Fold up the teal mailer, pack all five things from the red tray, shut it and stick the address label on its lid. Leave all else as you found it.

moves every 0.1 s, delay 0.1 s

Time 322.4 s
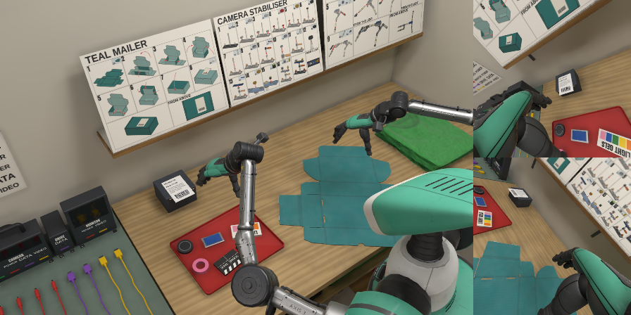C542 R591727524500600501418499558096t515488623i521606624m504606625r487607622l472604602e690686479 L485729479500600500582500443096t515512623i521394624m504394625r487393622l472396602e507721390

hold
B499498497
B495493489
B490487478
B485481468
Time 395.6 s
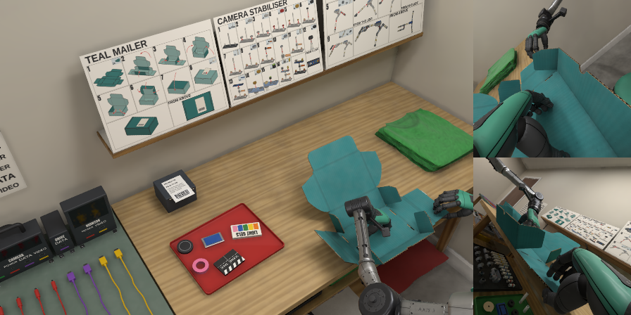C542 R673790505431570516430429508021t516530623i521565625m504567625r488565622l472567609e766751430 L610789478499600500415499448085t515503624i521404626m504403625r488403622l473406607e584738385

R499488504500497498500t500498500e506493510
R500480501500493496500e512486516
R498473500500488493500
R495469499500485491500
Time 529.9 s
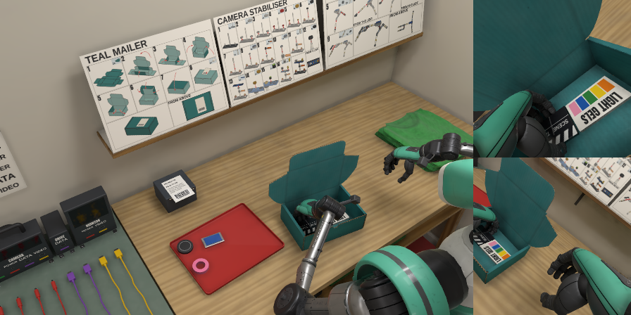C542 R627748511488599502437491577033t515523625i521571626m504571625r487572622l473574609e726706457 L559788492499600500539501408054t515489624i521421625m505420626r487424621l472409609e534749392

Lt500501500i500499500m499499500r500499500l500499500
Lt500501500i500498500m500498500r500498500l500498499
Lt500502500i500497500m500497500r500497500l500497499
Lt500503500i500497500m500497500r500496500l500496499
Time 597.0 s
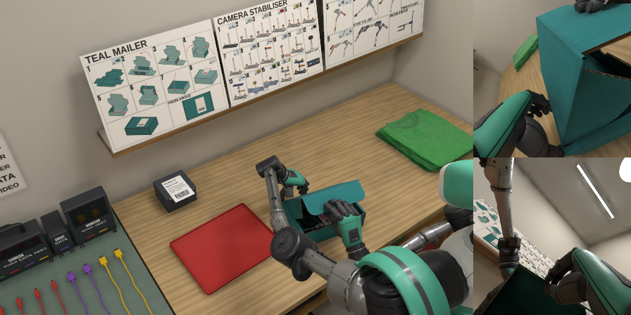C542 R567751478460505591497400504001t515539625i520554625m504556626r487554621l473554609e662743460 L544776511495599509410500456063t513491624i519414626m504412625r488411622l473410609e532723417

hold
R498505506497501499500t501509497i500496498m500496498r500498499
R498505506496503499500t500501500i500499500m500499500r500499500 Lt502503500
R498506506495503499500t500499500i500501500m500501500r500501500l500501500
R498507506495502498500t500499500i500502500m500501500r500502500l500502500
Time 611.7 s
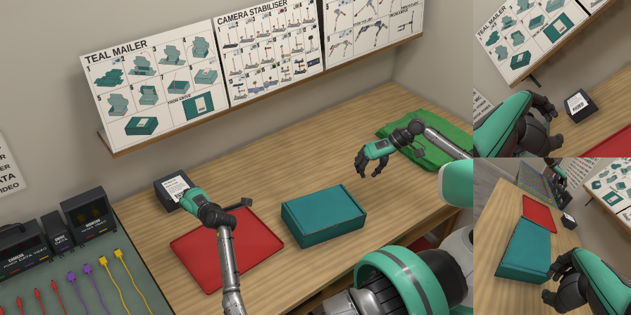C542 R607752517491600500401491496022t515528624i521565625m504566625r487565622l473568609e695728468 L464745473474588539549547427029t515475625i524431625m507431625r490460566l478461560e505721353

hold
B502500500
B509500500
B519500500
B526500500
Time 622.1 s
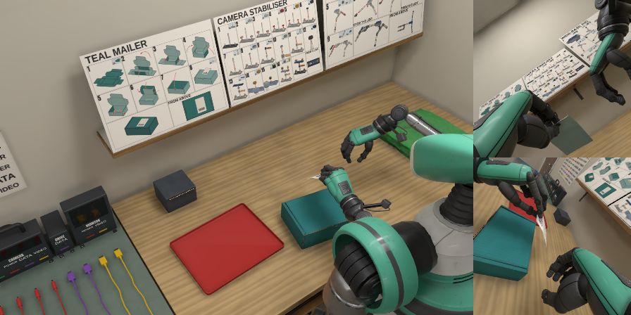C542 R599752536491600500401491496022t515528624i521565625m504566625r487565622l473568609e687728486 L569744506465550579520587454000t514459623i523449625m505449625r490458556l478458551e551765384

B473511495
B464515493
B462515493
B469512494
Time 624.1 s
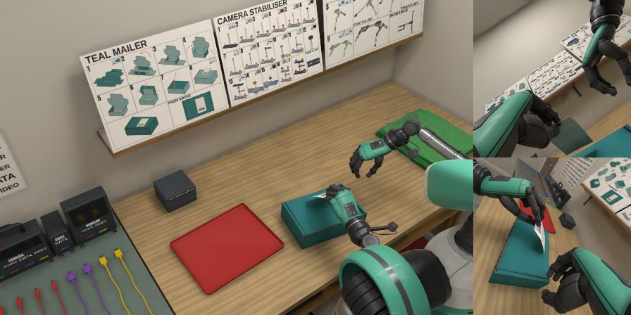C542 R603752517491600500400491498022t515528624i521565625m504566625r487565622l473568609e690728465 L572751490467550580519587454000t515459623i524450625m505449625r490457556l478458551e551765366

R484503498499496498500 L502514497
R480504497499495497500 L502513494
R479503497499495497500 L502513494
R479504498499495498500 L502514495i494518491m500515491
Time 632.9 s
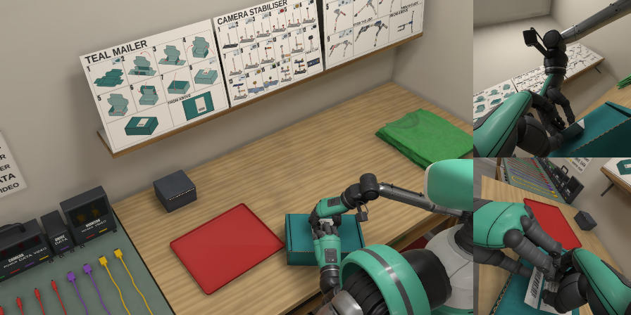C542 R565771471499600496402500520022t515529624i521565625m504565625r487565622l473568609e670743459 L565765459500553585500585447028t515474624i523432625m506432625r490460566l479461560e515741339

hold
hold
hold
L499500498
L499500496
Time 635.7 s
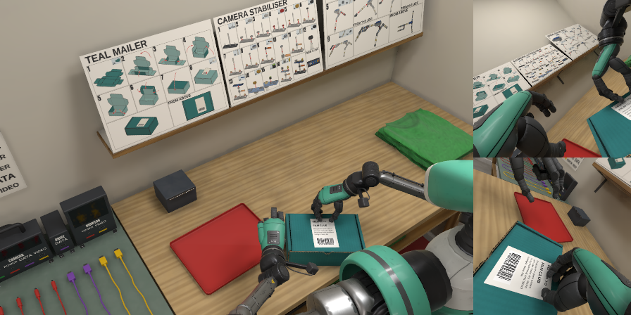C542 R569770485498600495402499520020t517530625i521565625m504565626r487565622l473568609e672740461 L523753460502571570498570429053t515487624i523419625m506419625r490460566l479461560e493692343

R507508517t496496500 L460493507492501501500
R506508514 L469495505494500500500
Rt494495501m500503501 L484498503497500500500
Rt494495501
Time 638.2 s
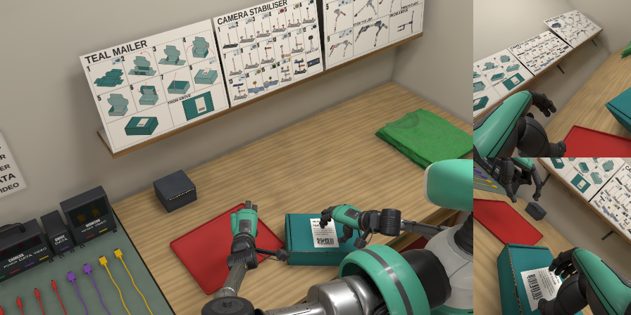C542 R569764462481596522435471571052t515513624i521580625m504580626r488580622l473583609e675753446 L506751462503579562496562421053t515487624i523419625m506419625r490460566l479461560e494683344

R498525478504512504500
R499524489502506502500
R500516496
R500512500e502499501
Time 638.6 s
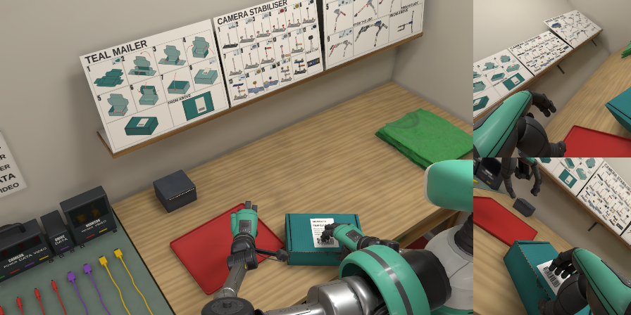C542 R568772455479593530449463578052t515513624i521580625m504580626r488580622l473583609e672759436 L506751462503579562496562422053t515487624i523419625m506419625r490460566l479461560e494683344

R500510500500500499500
hold
R500502499
hold
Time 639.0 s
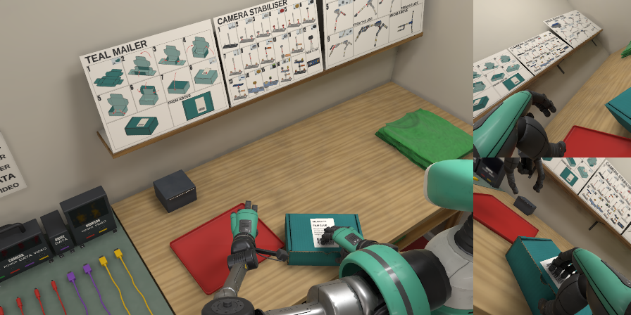C542 R569775455480593531449463578052t515513624i521580625m504581625r488580622l473583609e673759436 L506751462503579562496562422053t515487624i523419625m506419625r490460566l479461560e494683344

R500502500
Rm501499500
R500503500
Rm501498500
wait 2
R500498500
R500493501
R501491506
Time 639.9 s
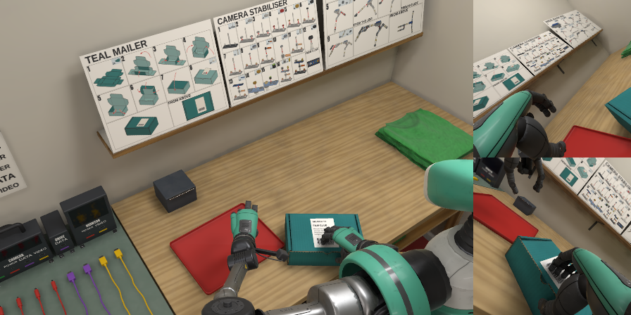C542 R569774455480593531449463578052t515513624i521580625m504580625r488580622l473583609e673759436 L506751462503579562496562422053t515487624i523419625m506419625r490460566l479461560e494683344

R502493511m499500500
R503497515m499501500
R504499517
R505500518t499501500m500501500
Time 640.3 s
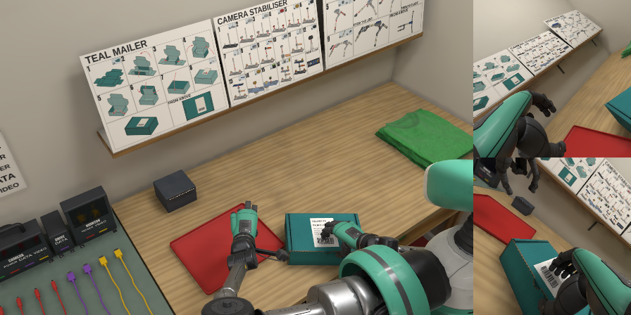C542 R569772459480593530448464578052t516513624i521580625m504579625r488580622l473583609e674758438 L506751462503579562496562422053t515487624i523419625m506419625r490460566l479461560e494683344

R505500518t499502500
R504500518
R504500517e506494508
R504500515e506494508
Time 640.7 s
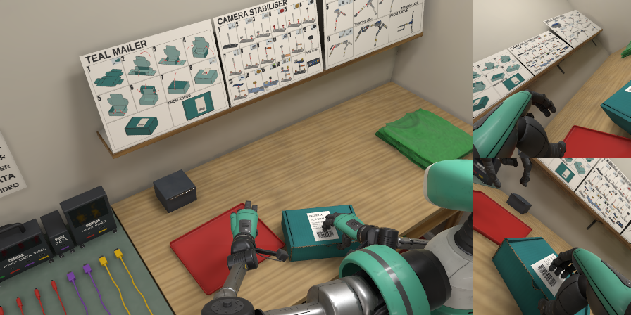C542 R571772467480593530448464578052t515513624i521580625m504580625r488580622l473583609e677756441 L506751462503579562496562422053t515487624i523419625m506419625r490460566l479461560e494683344

R503500512
R502500506
R501499502t500502501
hold
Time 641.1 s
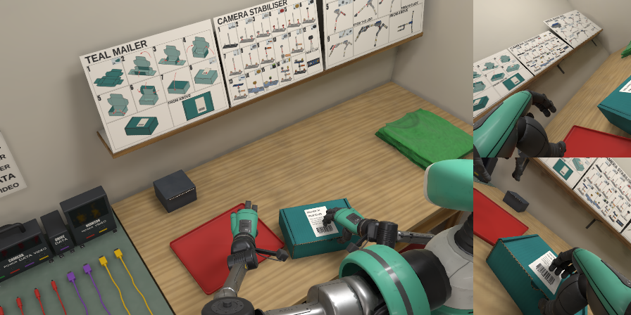C542 R573772472480593530448464578051t515514624i521580625m504580625r488580622l473583609e679755443 L506751462503579562496562422053t515487624i523419625m506419625r490460566l479461560e494683344

hold
R512481493t499498500i500503500m500503500r500503500l500503500 Lt500502500i500498500m500498500
R525463489t499491499i500509500m500508500r500509500l500508499 Lt500508500i500492500m500492500
R534464503499498499500t500487499i500512500m500511500r500512500l500510498 Lt500511500i500490500m500489500
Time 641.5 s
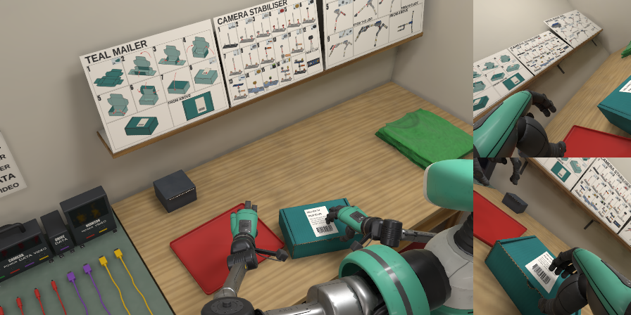C542 R576766470480593530448464578053t515514625i521581625m504581625r488582622l473584609e680754443 L506751462503579562496562422055t515488624i523418625m506418625r490460566l479461560e494683344

R539473522498497498500i500509500r500509500e539476514
R541481535498496498500t501495500e548467515 Li500496500m500496500
R541486541498495498500e551462510
R541489543497494498500e549459506
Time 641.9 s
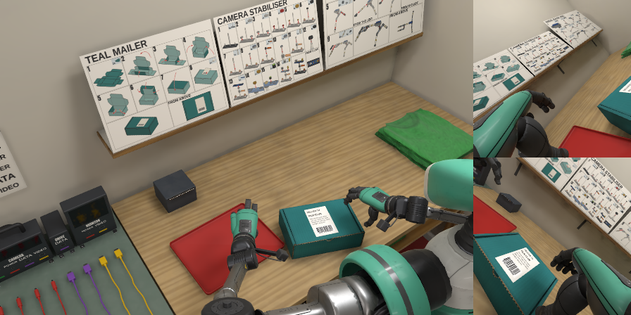C542 R592756480481594527444467576074t515502624i521591625m504591625r488592622l473593607e695745448 L506751462503579562496562422074t515498624i524409625m506409625r490460566l479461560e494683344

R541489543497495498500e546455503
R541489542498495498500
R541489542498495498500
R541489543497495498500
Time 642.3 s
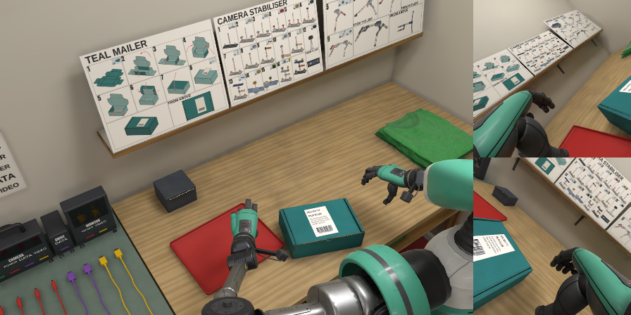C542 R610751498482596522437471572074t515502624i521592625m504591625r488592622l473593607e715726449 L506751462503579562496562422075t515498624i524409625m506409625r490460566l479461560e494683344

R538489540498496499500
R523492525499498500500
R508497508
hold
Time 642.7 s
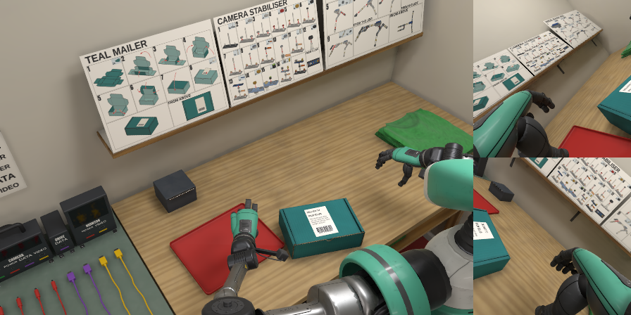C542 R623747511482597519433474569074t515502624i521592625m504591625r488592622l473593607e724711447 L506751462503579562496562422075t515498624i524409625m506409625r490460566l479461560e494683344

hold
hold
hold
R500501500 L500499499
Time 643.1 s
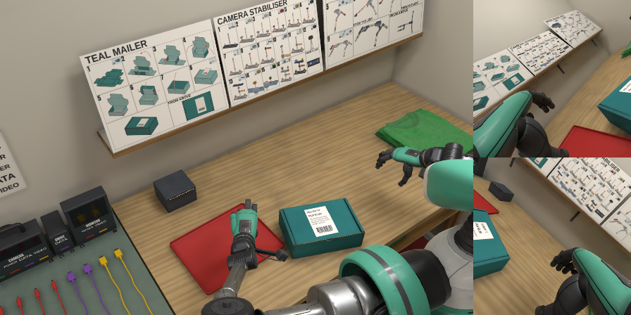C542 R623747511482597519433474569074t515502624i521592625m504591625r488592622l473593607e724711447 L506751462503579562496562422075t515498624i524409625m506409625r490460566l479461560e494683344

R500502499
L500499499
hold
hold
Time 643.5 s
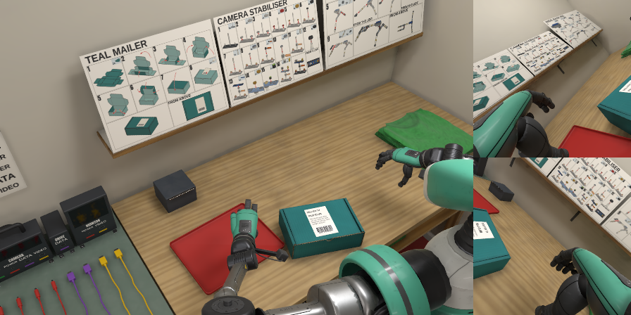C542 R623747511482597519433474569074t515502624i521592625m504591625r488592622l473593607e724711447 L506751462503579562496562422075t515498624i524409625m506409625r490460566l479461560e494682344

hold
hold
hold
hold
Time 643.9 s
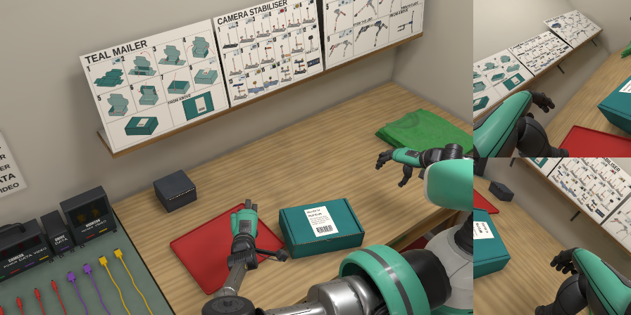C542 R623748511482597519433474569074t515502624i521592625m504591625r488592622l473593607e724711447 L506751462503579562496562422075t515498624i524409625m506409625r490460566l479461560e494682344

hold
hold
hold
hold
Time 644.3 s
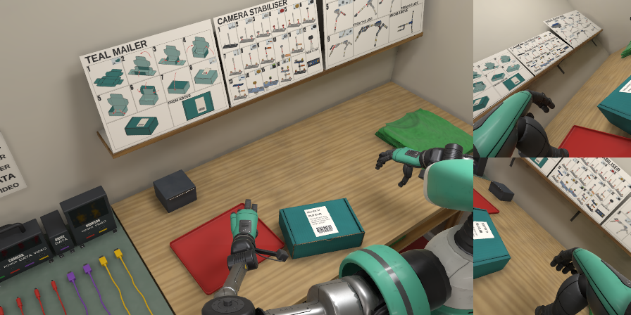C542 R623747511482597519433474569074t515502624i521592625m504591625r488592622l473593607e724711447 L506751462503579562496562422075t515498624i524409625m506409625r490460566l479461560e494682344

done
